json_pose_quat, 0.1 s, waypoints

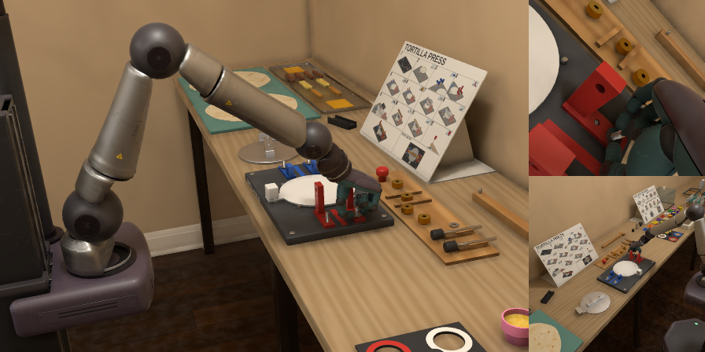R 610 -9 24, 0 0 -100, 98 18 0, 8, tips 18 30 107, 18 61 108, 6 44 65, -10 42 57, -22 41 52. Base. Camera 119 -1224 682, 21 90 -39, 96 -26 -7
{"arm": {"position": [0.610, -0.009, 0.024], "rotation": [0.001, -0.641, -0.768, 0.002], "gripper": 0.008, "thumb": [0.018, 0.030, 0.107], "index": [0.018, 0.061, 0.108], "middle": [0.006, 0.044, 0.065], "ring": [-0.010, 0.042, 0.057], "little": [-0.022, 0.041, 0.052]}, "base": [0.000, 0.000, 0.000]}

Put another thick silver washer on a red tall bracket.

{"arm": {"position": [0.610, -0.009, 0.023], "gripper": 0.019, "thumb": [0.017, 0.023, 0.108], "index": [0.017, 0.070, 0.108], "middle": [0.006, 0.044, 0.068], "ring": [-0.010, 0.042, 0.059], "little": [-0.021, 0.040, 0.054]}, "base": [0.000, 0.000, -0.001]}
